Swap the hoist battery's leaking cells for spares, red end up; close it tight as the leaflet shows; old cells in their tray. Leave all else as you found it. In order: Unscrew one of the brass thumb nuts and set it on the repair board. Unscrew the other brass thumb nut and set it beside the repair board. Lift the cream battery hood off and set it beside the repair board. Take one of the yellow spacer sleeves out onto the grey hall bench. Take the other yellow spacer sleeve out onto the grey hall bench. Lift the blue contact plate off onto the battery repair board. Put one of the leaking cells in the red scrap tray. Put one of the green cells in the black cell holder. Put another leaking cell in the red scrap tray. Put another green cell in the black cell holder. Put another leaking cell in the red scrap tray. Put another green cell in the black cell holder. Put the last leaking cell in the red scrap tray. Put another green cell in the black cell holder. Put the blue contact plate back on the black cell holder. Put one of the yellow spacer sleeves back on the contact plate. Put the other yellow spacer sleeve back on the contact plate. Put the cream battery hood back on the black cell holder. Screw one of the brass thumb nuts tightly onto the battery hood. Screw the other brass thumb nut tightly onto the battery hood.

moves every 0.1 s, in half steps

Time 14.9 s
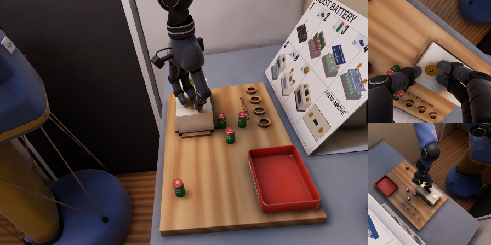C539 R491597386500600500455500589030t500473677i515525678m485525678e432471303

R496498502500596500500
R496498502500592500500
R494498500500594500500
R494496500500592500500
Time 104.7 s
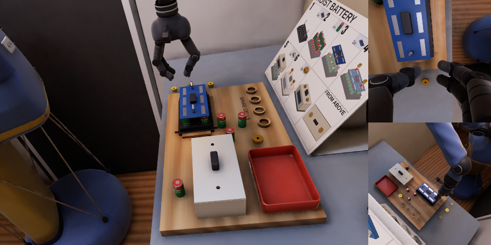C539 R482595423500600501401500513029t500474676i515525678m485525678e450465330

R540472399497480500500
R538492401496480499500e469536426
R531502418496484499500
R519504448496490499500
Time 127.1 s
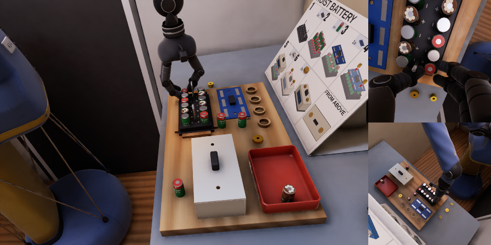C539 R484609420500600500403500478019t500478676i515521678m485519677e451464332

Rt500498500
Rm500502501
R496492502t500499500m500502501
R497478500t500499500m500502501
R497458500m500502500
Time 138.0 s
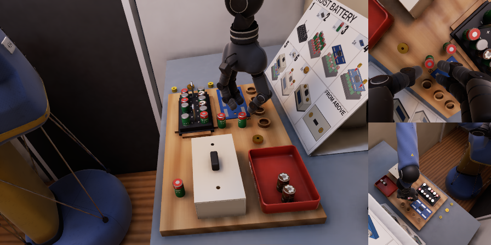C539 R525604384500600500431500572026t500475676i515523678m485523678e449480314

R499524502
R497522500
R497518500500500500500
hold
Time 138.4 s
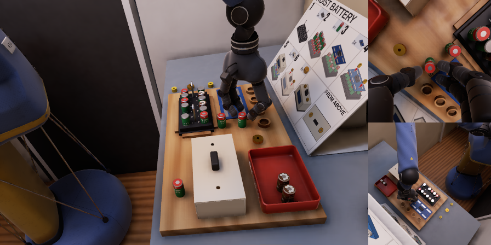C539 R525610384499600500431500572026t500475676i515523678m485523678e451482314

hold
Rt500504500i500497500m500495499
Ri500496500
R497498500t500504500
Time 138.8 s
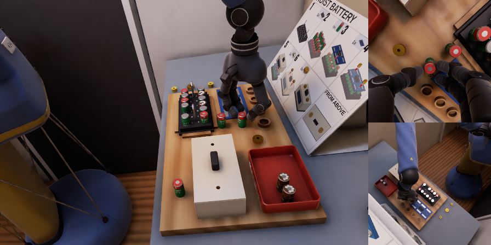C539 R525611384500600500431500572021t500478676i515522678m485520678e451482314

Rt500501500i500500501m500501500
Rt500502500i500499500m500498500
Rt500504499i500497499m500496499
Rm500496499
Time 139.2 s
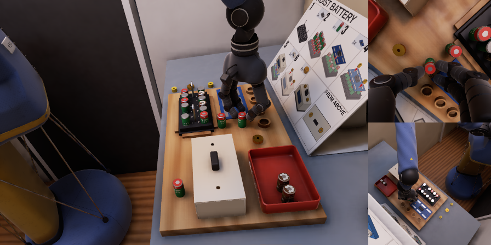C539 R525611384500600500431500572017t500480676i515520678m485518678e451482314

Rt500504499i500496499m500497499
hold
hold
Ri500496499m500499500
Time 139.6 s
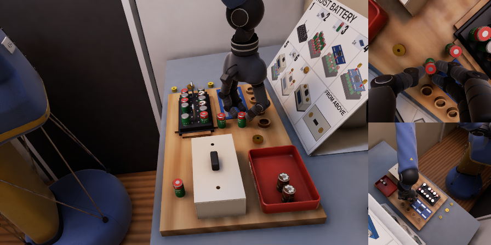C539 R525611384500600500431500572014t500482676i515520678m485516677e451482314

R497492500i500495499
R497474500m500499500
R492454503500496500500t500503499e491492495
R467436508500478500500
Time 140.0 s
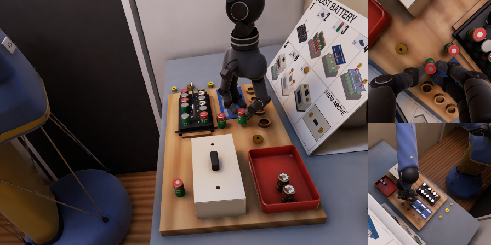C539 R525606384500600500430500571013t500481676i515520678m485515677e449481313

R437430514500458500500
R414432520500442500500
R402442524499430502500
R397450524499426502500
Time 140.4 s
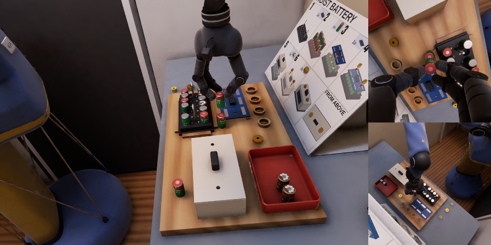C539 R508593388500600500407500537013t500481676i515520678m485514677e440474308

R397458524499428502500
R400484524499430502500e461460496
R411514520499438502500e476468503
R440534514500458503500e497498500
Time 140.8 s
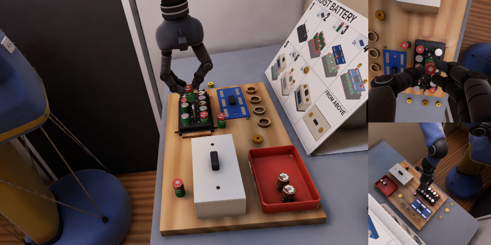C539 R487589393501600500401501487013t500481676i515520678m485514677e432467306

R471540506500480503500e512520495
R490526502e512520495
hold
hold
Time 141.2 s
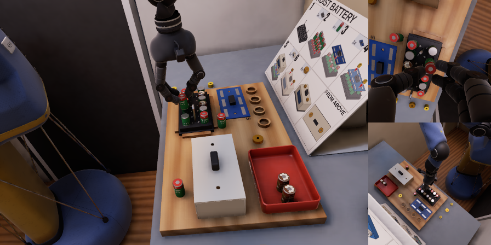C539 R484596394500600500402500478013t500482676i515520678m485514677e433469306

hold
R499502502
R499512502
R499528502
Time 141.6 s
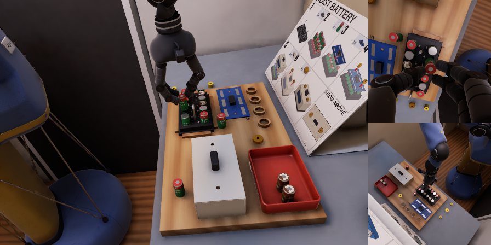C539 R484597394500600500402500478013t500482676i515520678m485514677e434469306

R497542500
R497538500
R497530500500498500500
R496522502
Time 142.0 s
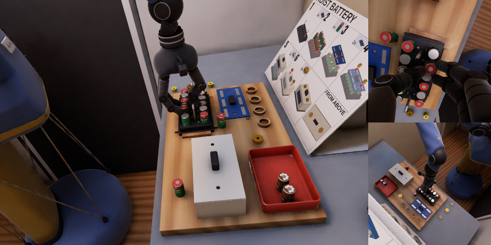C539 R484605394499600500402499478013t500482676i515520678m485514677e438473307

R496518502
R499510502
hold
hold
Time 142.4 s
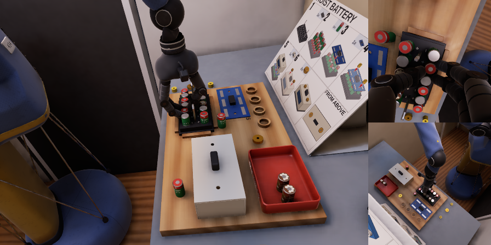C539 R484608394499600499403499478013t500481676i515520678m485515677e439474307

hold
Rt500502499i500496499m500499500
Rt500501500i500499500
Rt500499500i500501500m500501500
Rt500498500i500502500m500503500
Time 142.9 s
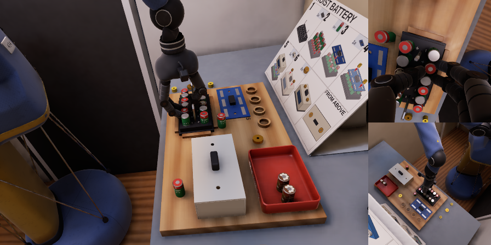C539 R484608394499600500403499478014t500481676i515520678m485515677e439474307

Rt500497500i500504500m500504500
Rt500497500i500503500
Ri500501500m500503500
Rm500503501
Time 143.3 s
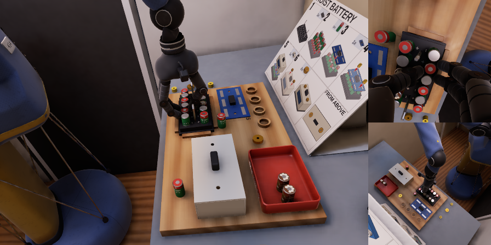C539 R484608394499600500403499478021t500477676i515523678m485519677e439474307

R497492500t500499500m500503501
R497472500m500503501
R497448500500504500500t500499500
R502428501500524500500
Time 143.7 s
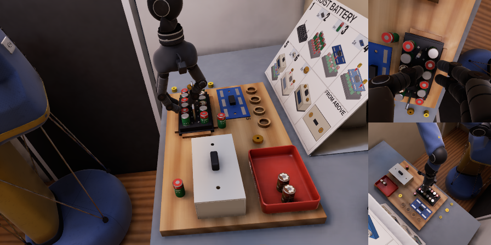C539 R484601394499600500402499481024t500476676i515523678m485522678e437472307

R505424504500548500500
R509450505500570500500
R510482504499586502500
R513498503499594502500
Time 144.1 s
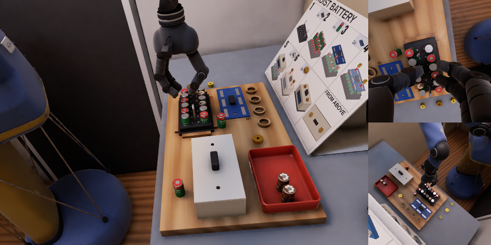C539 R486593394499600500407499536024t500476676i515523678m485522678e434469306

R513498503500596500500
R510496504500596500500
R510496504500594500500
R512498505500594500500
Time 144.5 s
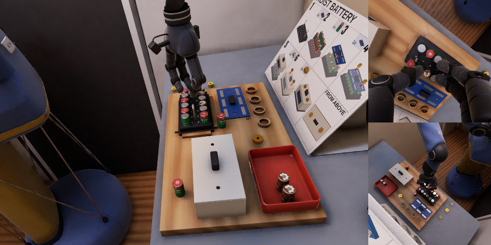C539 R490593395499600500454499589024t500476676i515523678m485522678e436471307

R512498505500596500500
R512498505498596499500e514522496
R512496505498594499500
R513496503500596500500
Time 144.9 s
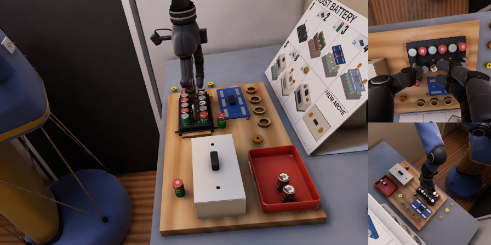C539 R493593396499600500525501597024t500476676i515523678m485522678e439474307

R513496503500596500500
R510498504500594500500
R510500504500594500500
R512500505501594498500
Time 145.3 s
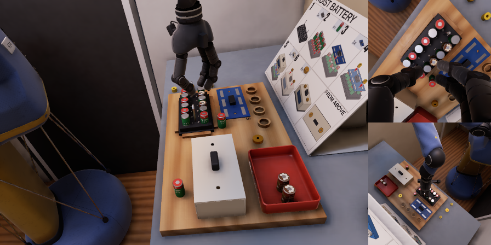C539 R496593396499600500578501563024t500476676i515523678m485522678e441476308

R509500505500580497500e506496508
R506500502498558499500e500478516
R502498501500530500500
R499498502500510500500
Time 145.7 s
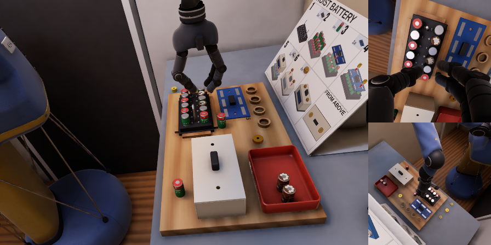C539 R498594397499600500598501522024t500476676i515523678m485522678e441473310

hold
hold
R497508500501500498500
R497520500
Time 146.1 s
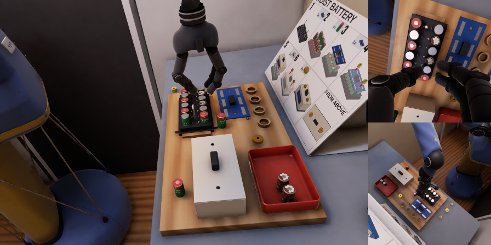C539 R498595397499600500598501522024t500476676i515523678m485522678e441474310

R497536500
R499544502
R499540502
R496530502
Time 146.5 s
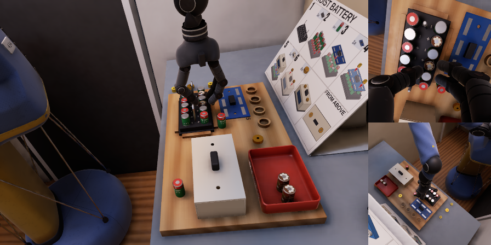C539 R498605397499600500598501522024t500476676i515523678m485522678e445477311

R496524502
R497518500
R497508500
hold
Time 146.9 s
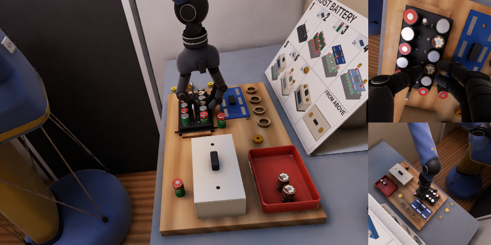C539 R498608397499600500598501522024t500476676i515523678m485522678e446479311

hold
Rt500504500i500495499m500496500
hold
Rt500501500i500499500m500499500
Rt500503499i500497499m500498499
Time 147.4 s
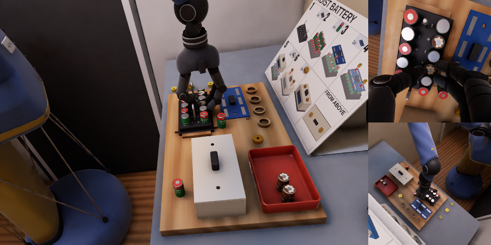C539 R498608397500600500598500522018t500479676i515519678m485519678e446479311

Rt500504498i500497499m500498499
Ri500496499m500497499
Rt500503499
hold
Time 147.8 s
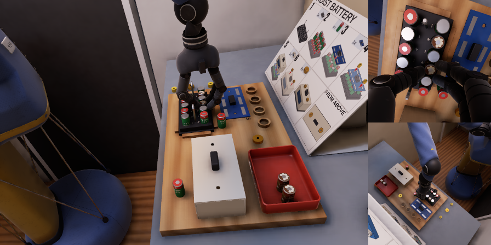C539 R498608397500600500598500522015t500481676i515519678m485517677e446479311

hold
Ri500496499
R499494502
R499478502
R497460500
R497440500
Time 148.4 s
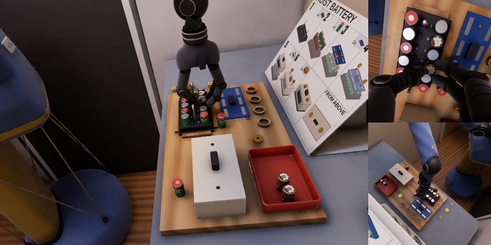C539 R498604397500600500598500522015t500480676i515519678m485517677e445478310

R501430496
R520446467500504500500
R542472436500506500500
R558492415499510502500e480504477
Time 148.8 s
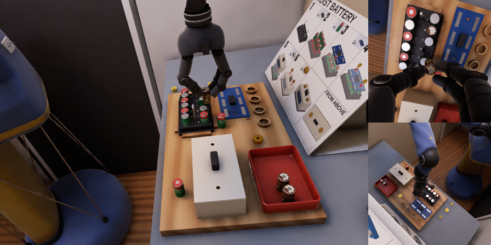C539 R503594389500600501598500519015t500480676i515519678m485517677e439476306

R562500411499510502500e482486493
R562500411498510499500e487494491
R562500411497510497500
R562502408497510497500
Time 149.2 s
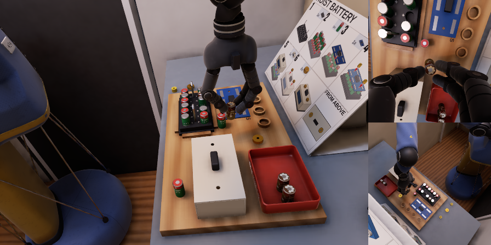C539 R517595370499600501599501512015t500480676i515519678m485517677e436476303

R562502408498510499500
R563500409498510499500
R558500415498510499500
R545500433497508497500
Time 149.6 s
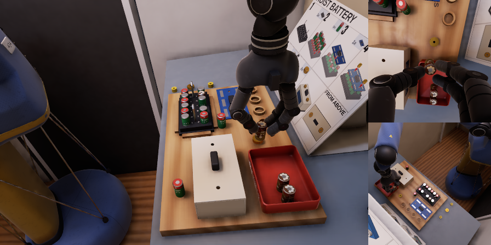C539 R530596350499600501600501504015t500480676i515519678m485517677e436479301

R531500452497506497500
R515498476
hold
hold
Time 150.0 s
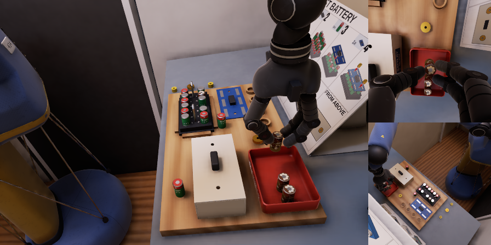C539 R535596343499600501600501502015t500480676i515519678m485517677e437479301

hold
R497504503498500499500
R496514505
R497528503
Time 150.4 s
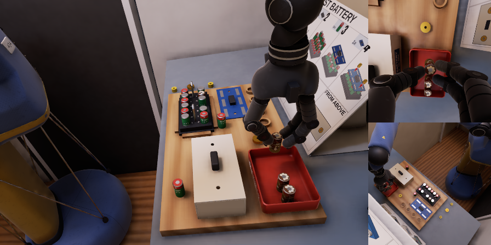C539 R535598344500600500600500502015t500480676i515519678m485517677e438480301

R499540502
R497540500
R497532500
R496524502i500495499
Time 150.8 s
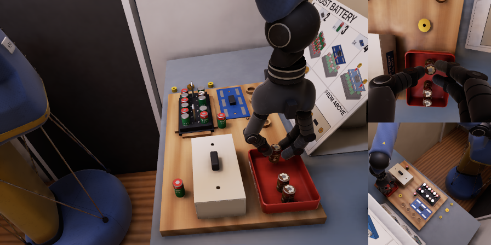C539 R535607344500600499600500502015t500480676i515519678m485517677e440484301

R496518502t500502500i500497499
R496508502t500501500i500499500
Rt500499500i500501500m500501500
Rt500498500i500503500m500503500
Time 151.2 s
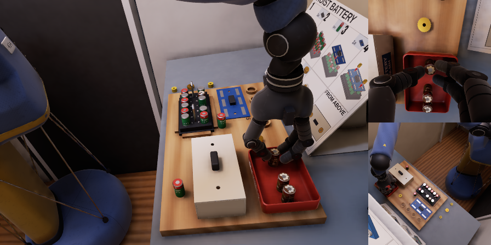C539 R535610344500600500600500502016t500480676i515519678m485517677e440486300

Rt500498500
hold
Ri500501500
hold
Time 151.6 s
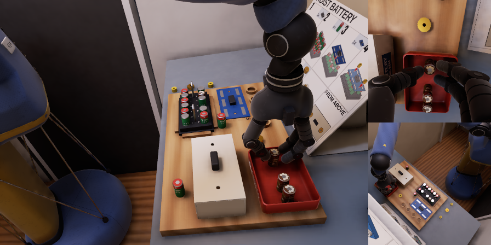C539 R535610344500600500600500502020t500478676i515522678m485519677e440486300

hold
hold
R496476502t500499500i500501500m500501500
R492454509500498500500
R475450534500488500500i500501500m500502500e492470512
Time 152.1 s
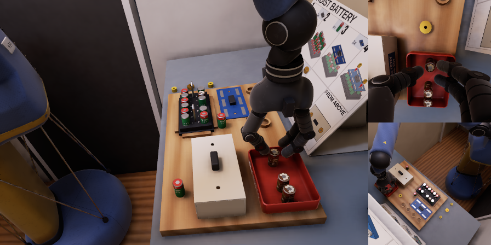C539 R534604345500600500600500503022t500477676i515522678m485520677e439484300

R458458561500480500500t500499500i500501500m500502501
R445468579500474500500t500498500m500503501
R440478588500472500500i500501500
R438492589500472500500
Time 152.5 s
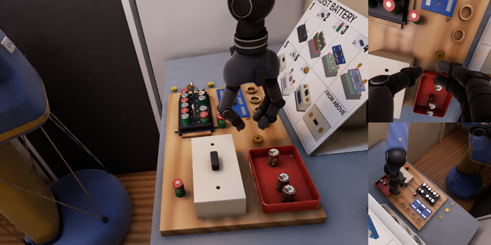C539 R522599363501600499597499523025t500475676i515523678m485523678e437477303

R440500588500472503500
R444506583500472503500
R450510573502476501500
R463512552502482501500
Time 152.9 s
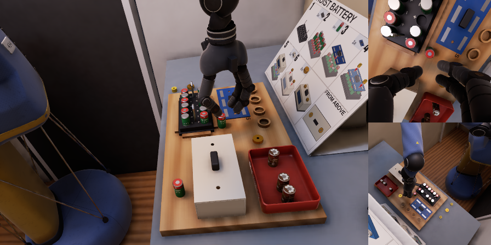C539 R511601380500600499591500541026t500475676i515523678m485523678e439474307

R475510532503488500500
R488506514
hold
hold
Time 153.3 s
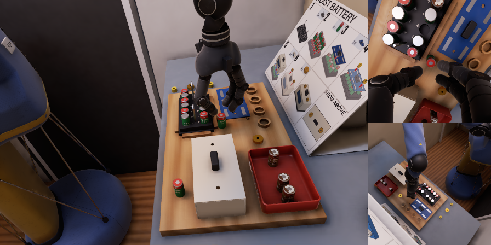C539 R510602382500600500590500544026t500475676i515524678m485523678e440474308

hold
R500508503500500503500
R502520504
R500526503
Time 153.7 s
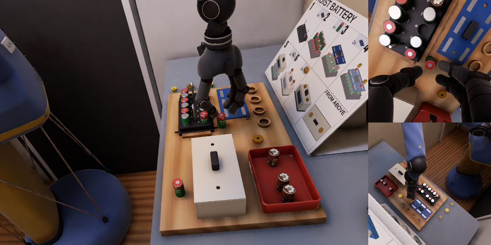C539 R510606383499600500590501544026t500475676i515524678m485523678e442475309

R497526500
R497522500
R497516500
R497508500
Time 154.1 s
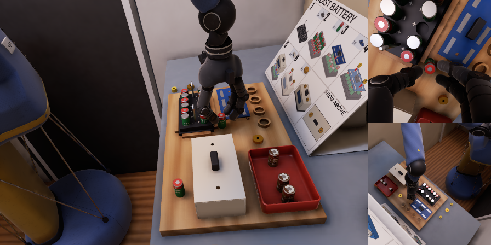C539 R510611382499600500590501544026t500475676i515524678m485523678e444477310

hold
hold
Rt500503500i500496500m500496500
Rt500504500i500495500
Ri500495500m500495500
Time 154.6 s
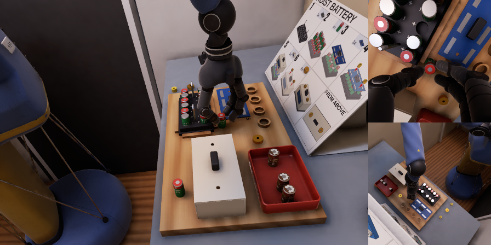C539 R510611382499600500590501544021t500477676i515521678m485521678e444478309

Rt500499500i500499500m500499500
Rt500503499i500497499m500498499
Rt500504499i500496499m500497499
Rt500505499
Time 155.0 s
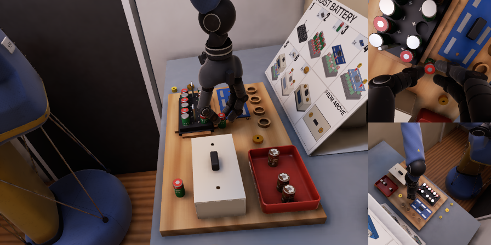C539 R510611382499600500590501544016t500480676i515519678m485517677e444478309

hold
Ri500496499
Ri500495498m500499500
hold
Rm500499500
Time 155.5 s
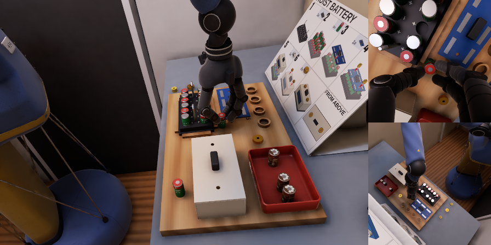C539 R510611382499600500590501544014t500480676i515518678m485516677e444478309

Rt500503499
R496494502
R496476502
R496454505500502500500
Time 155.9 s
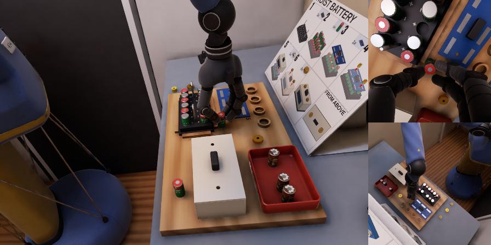C539 R510609383499600500590501544014t500480676i515518678m485515677e443477309

R483434517500508500500
R467428535500516500500
R453444552500524500500
R449466556500528500500
